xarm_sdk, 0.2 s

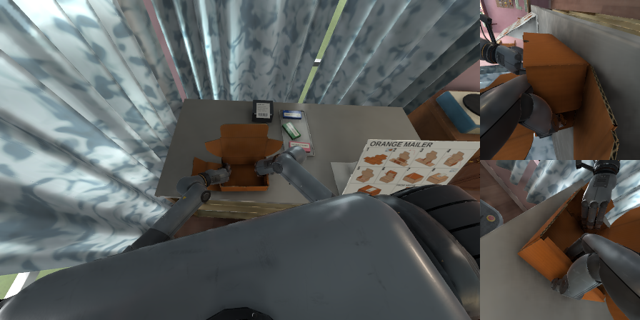R 381 -207 813, 17 -19 -97, 24 96 -15, 7, tips 16 34 123, 24 57 124, 6 58 124, -14 62 121. L 450 -13 813, 74 -20 -64, 26 96 0, 0, tips 14 -40 122, 24 -53 125, 6 -53 123, -13 -52 121. Base. Head -14 62. Camera 110 -16 1529, 46 -11 -88, -24 -97 0
right.set_servo_cartesian([380.8, -207.2, 813.5, -171.3, 12.1, 167.6])
right.set_gripper_position(65)
right.move_thumb(15.7, 33.8, 123.2)
right.move_index(24.4, 57.1, 124.4)
right.move_middle(5.6, 58.1, 124.2)
right.move_ring(-13.9, 62.1, 120.7)
left.set_servo_cartesian([449.5, -12.9, 812.6, 180.0, 50.2, 164.7])
left.set_gripper_position(0)
left.move_thumb(13.9, -40.2, 122.4)
left.move_index(24.0, -53.2, 125.1)
left.move_middle(5.6, -53.1, 123.2)
left.move_ring(-13.1, -52.4, 120.7)
base.move(0.0, 0.0, 0.0)
head.move(-14.1, 61.9)

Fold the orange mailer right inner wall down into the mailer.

right.set_servo_cartesian([380.6, -206.7, 811.6, -171.3, 11.5, 167.9])
right.set_gripper_position(2)
right.move_thumb(16.8, 38.2, 122.6)
right.move_index(24.3, 56.6, 123.6)
right.move_middle(5.6, 57.1, 123.4)
right.move_ring(-14.0, 61.9, 120.6)
left.set_servo_cartesian([448.3, -10.9, 800.5, 179.4, 49.9, 164.0])
left.set_gripper_position(4)
left.move_thumb(22.4, -76.2, 101.8)
left.move_index(22.0, -28.2, 112.4)
left.move_middle(5.6, -43.9, 118.5)
left.move_ring(-13.1, -48.3, 119.0)
base.move(0.1, 0.0, 0.0)
